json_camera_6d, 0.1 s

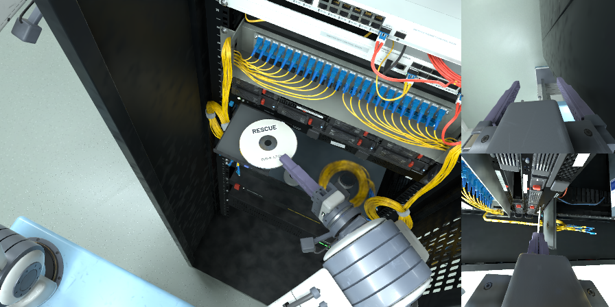R 110 16 852, -61 -66 44, 8 49 87, 0. L -219 -160 710, 0 39 92, 90 41 -17, 80. Camera 1219, 0 -39 -92
{"right": {"position": [0.110, 0.016, 0.852], "rotation": [0.790, -0.562, 0.244, 0.084, 0.493, 0.866], "gripper": 0.000}, "left": {"position": [-0.219, -0.160, 0.710], "rotation": [0.440, -0.825, 0.354, 0.898, 0.405, -0.171], "gripper": 0.080}}

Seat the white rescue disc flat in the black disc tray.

{"right": {"position": [0.110, 0.016, 0.856], "rotation": [0.786, -0.567, 0.247, 0.077, 0.485, 0.871], "gripper": 0.000}, "left": {"position": [-0.219, -0.160, 0.710], "rotation": [0.440, -0.825, 0.354, 0.898, 0.405, -0.171], "gripper": 0.080}}
